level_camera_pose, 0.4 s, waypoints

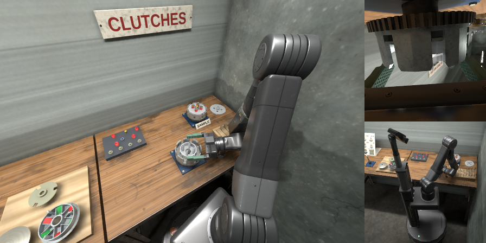R 34 532 365, -99 17 2, -2 0 -100, 110. Base. Head 50 45. Camera 1476, 0 71 71, 100 0 0
R508633341401517502498500400110 B500500500 E500500

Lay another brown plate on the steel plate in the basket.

R509628341401517502498500400070
